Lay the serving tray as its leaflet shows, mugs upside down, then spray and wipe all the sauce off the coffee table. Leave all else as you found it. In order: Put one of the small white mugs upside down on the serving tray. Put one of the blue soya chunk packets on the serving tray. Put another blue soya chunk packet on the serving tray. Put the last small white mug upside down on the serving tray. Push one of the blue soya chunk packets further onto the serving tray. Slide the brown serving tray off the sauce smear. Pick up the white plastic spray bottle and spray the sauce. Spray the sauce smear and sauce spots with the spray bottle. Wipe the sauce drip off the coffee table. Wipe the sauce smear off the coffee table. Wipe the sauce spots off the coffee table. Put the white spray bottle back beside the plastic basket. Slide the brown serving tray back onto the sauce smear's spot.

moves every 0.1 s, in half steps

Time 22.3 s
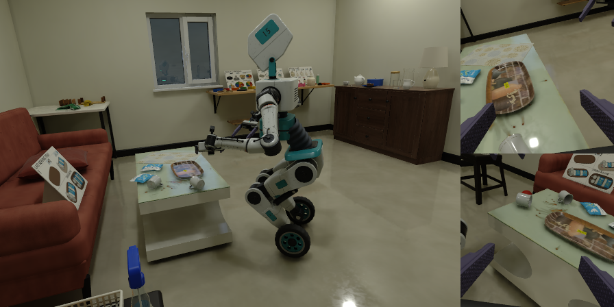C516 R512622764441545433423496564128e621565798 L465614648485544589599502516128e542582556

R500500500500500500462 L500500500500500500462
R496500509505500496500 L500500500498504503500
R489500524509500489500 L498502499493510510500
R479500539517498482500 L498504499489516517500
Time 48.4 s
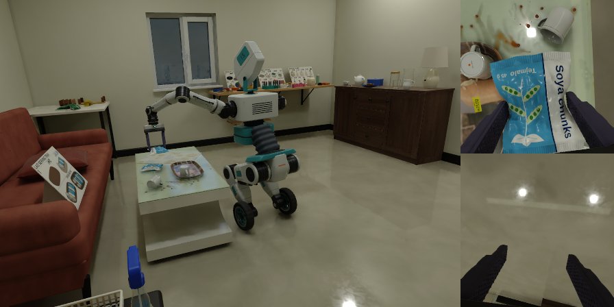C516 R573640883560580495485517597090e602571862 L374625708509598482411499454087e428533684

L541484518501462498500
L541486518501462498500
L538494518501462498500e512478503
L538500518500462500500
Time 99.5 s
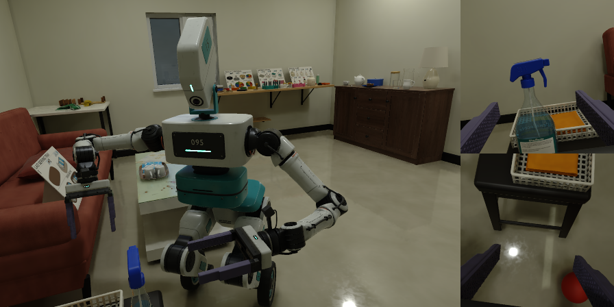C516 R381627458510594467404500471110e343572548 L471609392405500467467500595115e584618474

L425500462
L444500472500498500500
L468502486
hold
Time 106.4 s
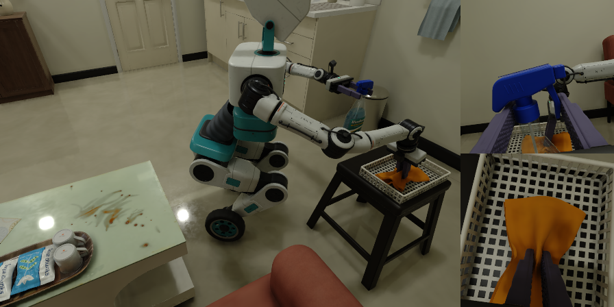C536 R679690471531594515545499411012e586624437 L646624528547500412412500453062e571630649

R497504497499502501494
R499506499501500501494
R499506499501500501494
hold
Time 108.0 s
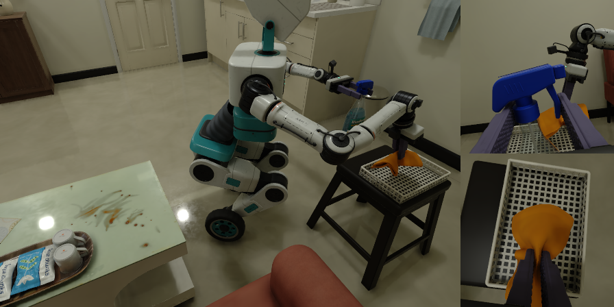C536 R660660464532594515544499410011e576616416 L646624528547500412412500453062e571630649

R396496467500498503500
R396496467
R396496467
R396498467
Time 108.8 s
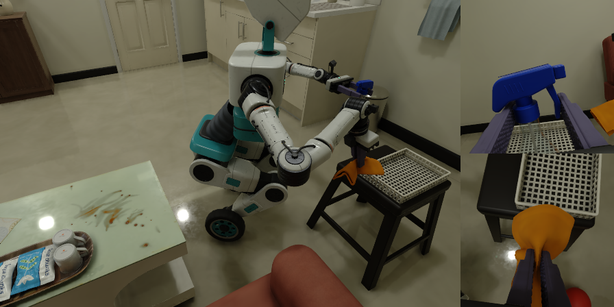C536 R618658451532594514545499410011e538612392 L646624528547500412412500453062e571630649

R402496469
R419496474
R442496481
R468500491
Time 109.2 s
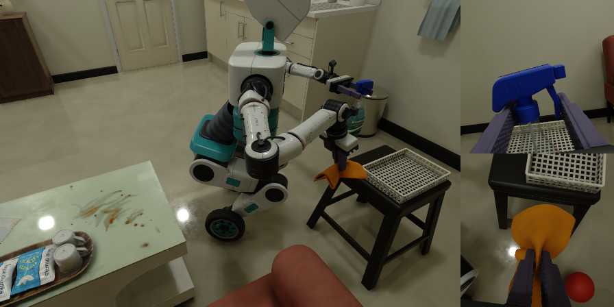C536 R597657444531594515545499411011e517602389 L646624528547500412412500453062e571630649

R489500498
hold
hold
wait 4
B499500497
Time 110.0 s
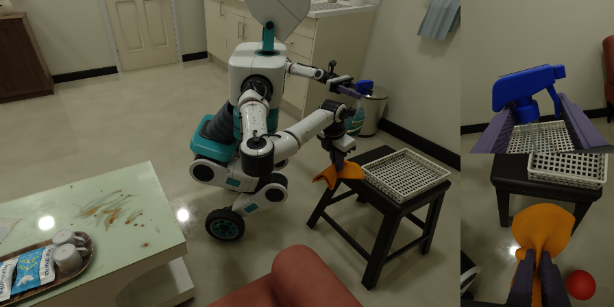C536 R596657444531594515545499411011e516601389 L646624528547500412412500453062e571630649

B496500490
B493500480
L499496499 B490500471
R499500499 B487501462
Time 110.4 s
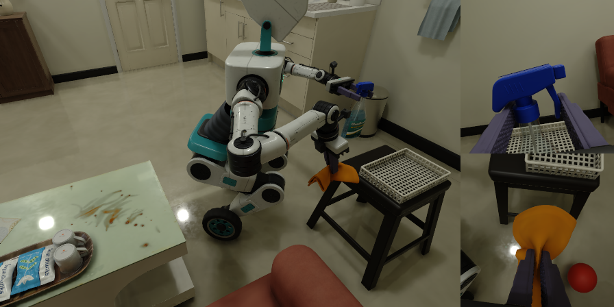C536 R589657441532594513540500408010e505601390 L644624521542500409409500458062e575630646

L499496499 B483501453
B481501445
R499500499 L499496499 B479501438
R499500499500502500500 B477501432
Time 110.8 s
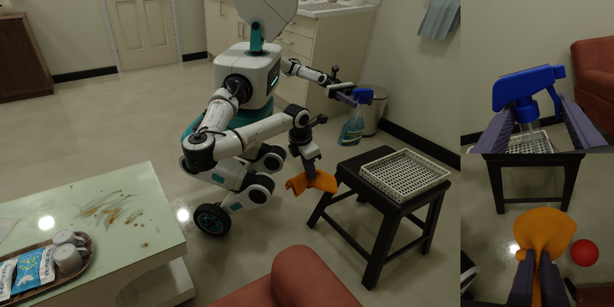C536 R566657432533594508525500403010e475600396 L633624503527500404404500473062e586630637

B475502428
L500496500 B473502424
B473502421
B473502420
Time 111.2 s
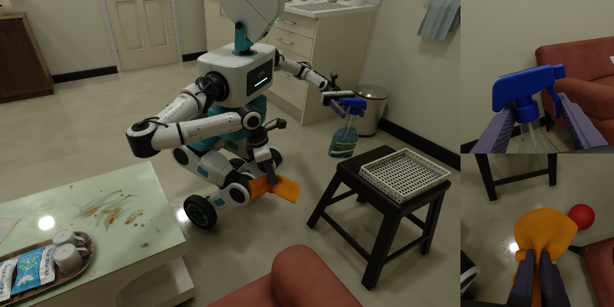C536 R531657427534594500501500400010e435600413 L613624481504500400400500496062e599630622

B473502420
B473502421
B473502424
B475502428
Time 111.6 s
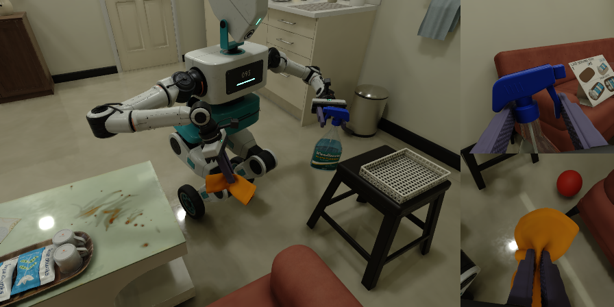C536 R496657431534594492478500403010e398600440 L588624463480500402402500520062e607630604

B477501432
B479501438
B481501445
B483501452
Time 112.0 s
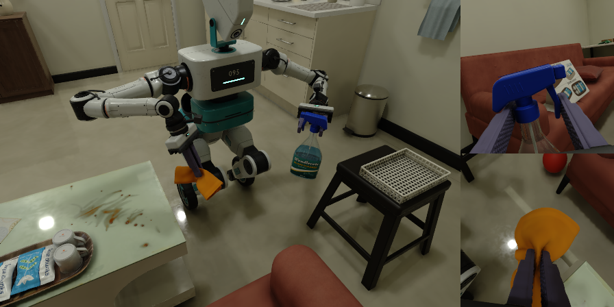C536 R471657438532594486461500408010e374600467 L568624454464500407407500536062e611630588

L501496501 B486500460
R500498500 B490500470
B493500480
L501498501 B496500489
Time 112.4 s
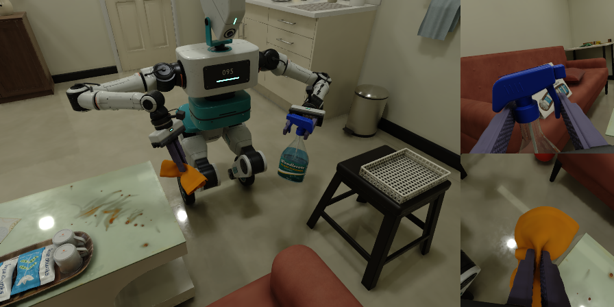C536 R455657446530594483451499413010e365600482 L553624450453500412412500547062e612629580

R503500500 L503498503 B499500494
B502500490
L500496500499500499500 B503500480
R497500500 B504500468
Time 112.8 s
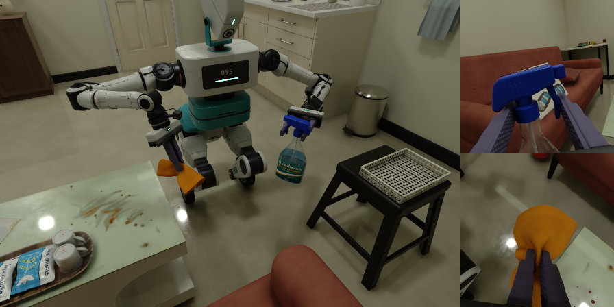C536 R452657446529594482448499415010e362601485 L550624448450500413413500550062e613630575

L497496500 B505500458
B507500449
L497496500 B508500441
B508499435
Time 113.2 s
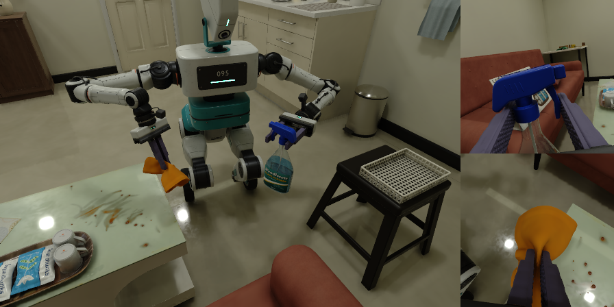C536 R437657450526594477435499424010e354600502 L533624436438500422422500562062e615630552

B509499429
L500496500 B510499425
R499500501 B510499422
B510499422
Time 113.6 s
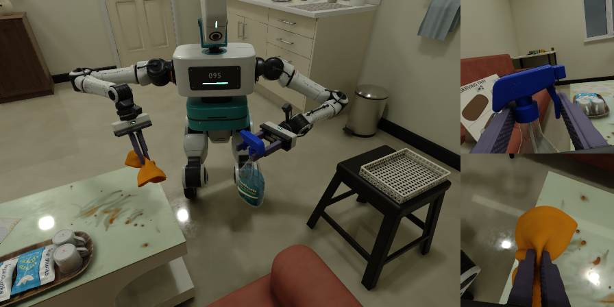C536 R414657459520594472420499440010e346600528 L506624423422500438438500578062e612630518

R499498501500502500500 B510500422
B510500424
B509499428
B509499433
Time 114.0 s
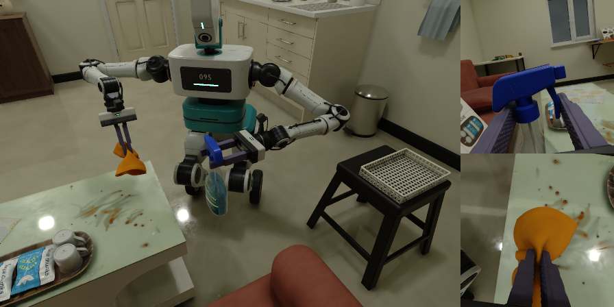C536 R397657471514594469409500458010e344600556 L479624418411500455455500589062e600630486

R500500500 B508500439
B507500447
R500500500 B506500456
B504500466
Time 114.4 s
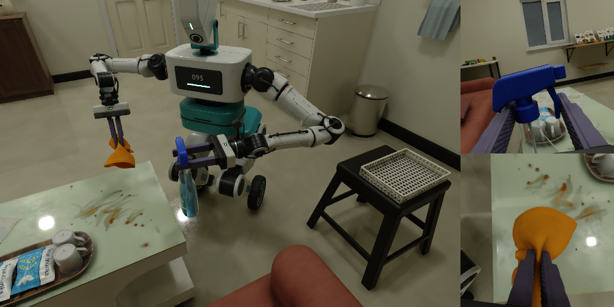C536 R383657485508594466403500476010e347600576 L454624417404500473473500596062e588630464

R501500499 B503500476
L503496500 B502500487
hold
hold
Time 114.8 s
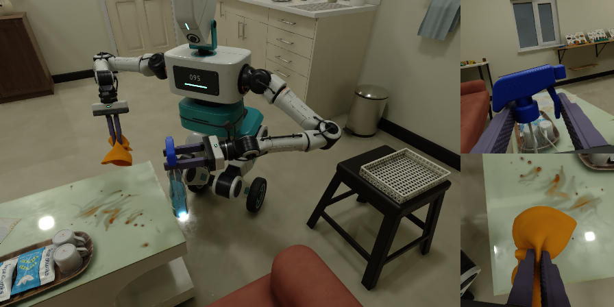C536 R380657489506594466402500481010e348600581 L448624418403500478478500597062e584630458

L501496501
hold
hold
hold
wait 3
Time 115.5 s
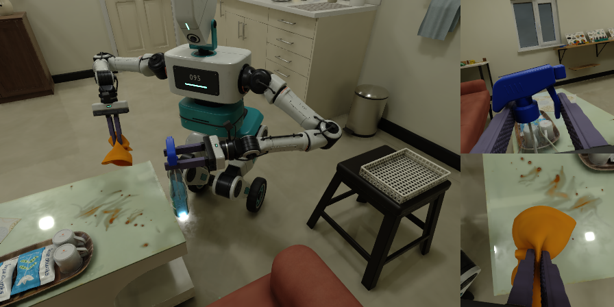C536 R380657489506594466402499481010e348600581 L448624418403500478478500597062e584629458

Le501492496
Le502476489
Le506468487
Le504474490
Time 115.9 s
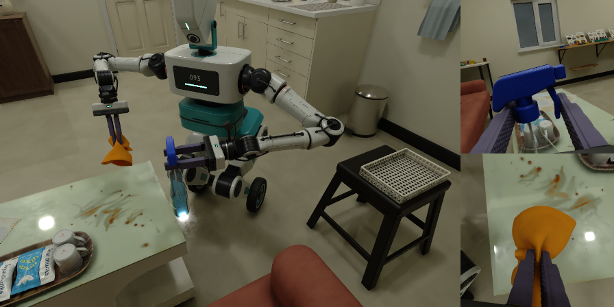C536 R380657489506594466402499481010e348601581 L448624418403500477477500597062e585625457

hold
Le501488496
hold
hold
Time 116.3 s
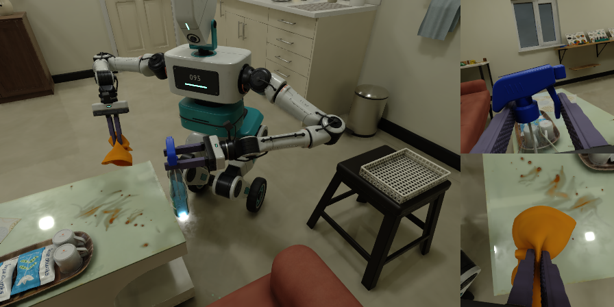C536 R380657489506594466402499481010e348601581 L448624418403500477477500597062e585623456

hold
L477502499497496500500e486482474
L453506496497492500500e464472450
L427514492497488497500e436476430
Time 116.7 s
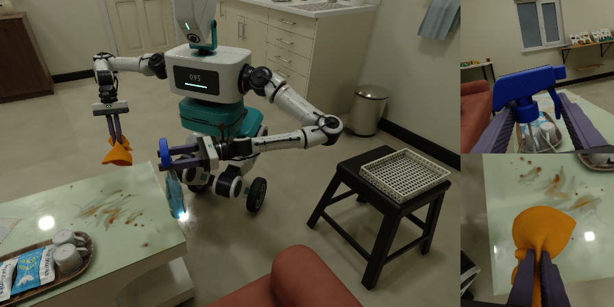C536 R380657489506594466402499481010e348600581 L441625417404500474474501596062e582620451

L413516493494486498500e418490427
L405516493493484496500e400504432
L402516493493484496500e389518444
L399516493494484498500e384532459
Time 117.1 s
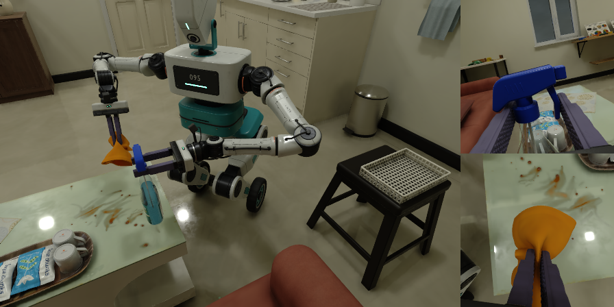C536 R380657489506594466402499481010e348600581 L420630416407501462463506593062e561621437

L399516493494484498500e379534471
L398512495493484499500e377530482
L398512495493484499500e375526493
L398512495493484499500e376524505
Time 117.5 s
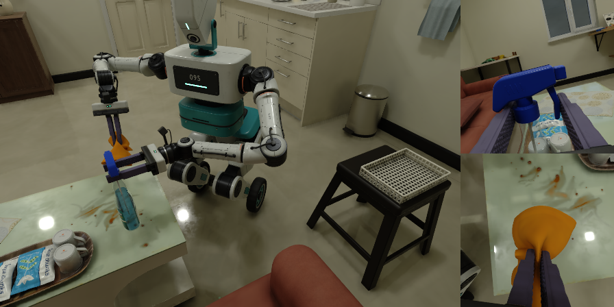C536 R380657489506594466402499481010e348600581 L398635414413501451451510587061e534628433

L399514493494484498500e379522516
L399512493496484499500e381518526
L401510495494484500500e380514536
L415508497494488500500e400508537
